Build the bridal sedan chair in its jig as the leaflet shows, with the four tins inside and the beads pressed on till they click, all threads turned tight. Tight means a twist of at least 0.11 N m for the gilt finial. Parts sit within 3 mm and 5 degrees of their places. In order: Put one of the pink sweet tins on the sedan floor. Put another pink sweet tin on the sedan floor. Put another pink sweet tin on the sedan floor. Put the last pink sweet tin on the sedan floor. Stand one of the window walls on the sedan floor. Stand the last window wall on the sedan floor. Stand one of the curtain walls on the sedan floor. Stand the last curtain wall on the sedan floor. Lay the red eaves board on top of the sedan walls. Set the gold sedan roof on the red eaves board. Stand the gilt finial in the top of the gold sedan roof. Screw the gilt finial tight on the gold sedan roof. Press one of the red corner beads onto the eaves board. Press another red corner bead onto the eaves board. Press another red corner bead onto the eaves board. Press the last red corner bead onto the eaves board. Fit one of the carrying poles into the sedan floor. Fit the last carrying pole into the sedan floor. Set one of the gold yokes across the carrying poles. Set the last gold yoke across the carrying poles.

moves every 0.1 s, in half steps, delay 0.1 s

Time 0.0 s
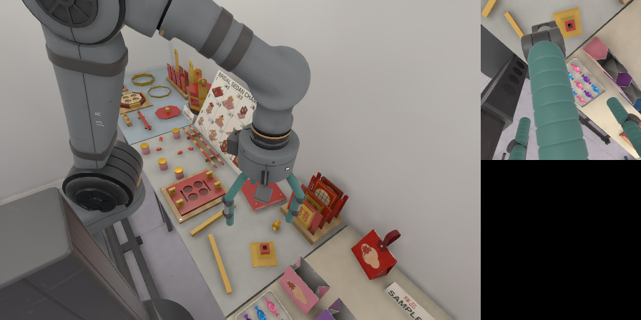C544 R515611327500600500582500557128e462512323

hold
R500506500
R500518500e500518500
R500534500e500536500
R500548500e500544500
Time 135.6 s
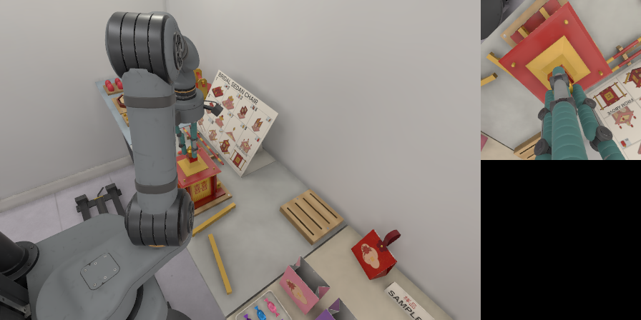C544 R468632394500600499438500578026e468534341

R500502500500526500500
R500502500500554500500
R500502500500582500500
R500502500500600500500
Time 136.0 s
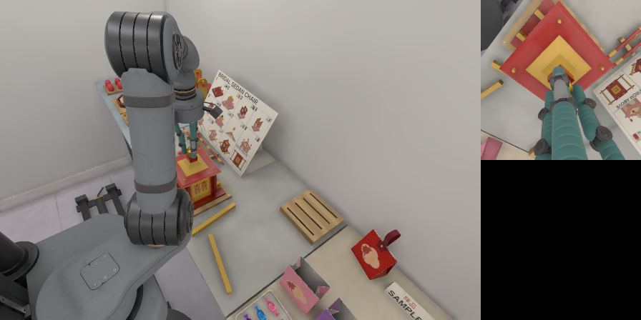C544 R468632394500600500454500589026e468534341

R500502500500606500500
R500502500499608502500
R500502500499608502500
R500502500500608500500
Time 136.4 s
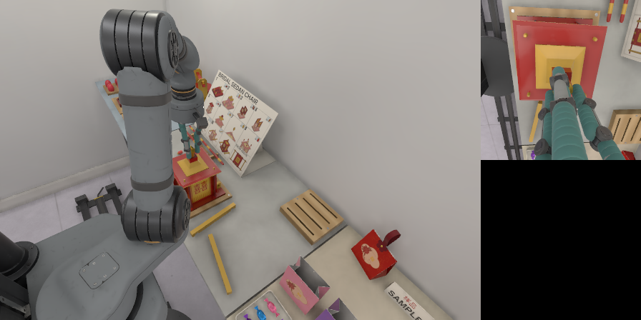C544 R468632394500600500528500596026e467533341

R500502500498608499500
R500502500498608499500e483496505
R500502500500608500500
R500502500500608500500
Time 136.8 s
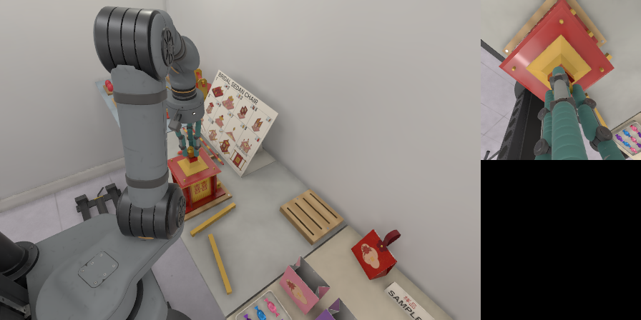C544 R468632394500600500589501546026e464533341

R500502500500608500500
R500502500500608500500
R500502500500608500500
R500502500500606500500
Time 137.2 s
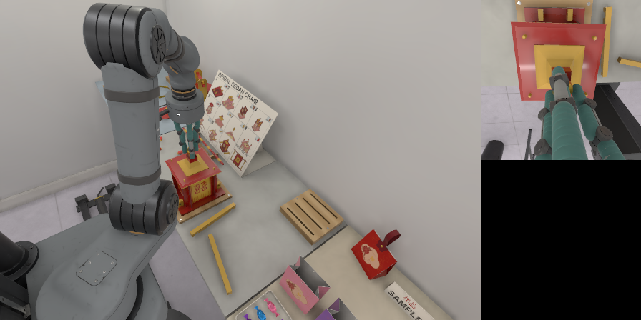C544 R468632394500600500595500468026e461532342

R500502500500606500500
R500502500500608500500
R500502500498608499500
R500502500497608501500
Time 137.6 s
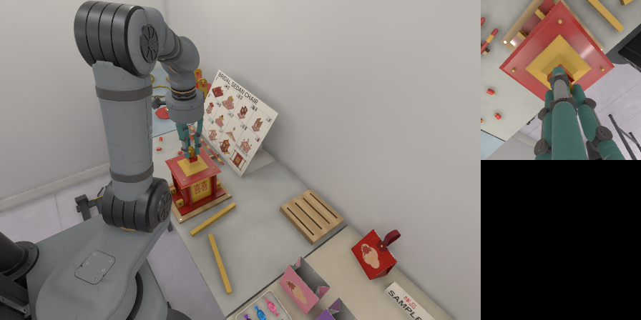C544 R468632394500600500544500410026e458532342

R500500500500608500500
R500500500500608500500
R500500500500608500500
R500500500500608500500
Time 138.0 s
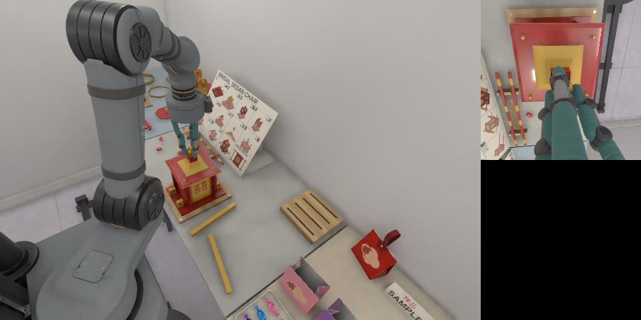C544 R468632394499600499466499406026e456532343

R500500500498608499500
R500500500498608499500
R502500501500608500500
R500500500500606500500
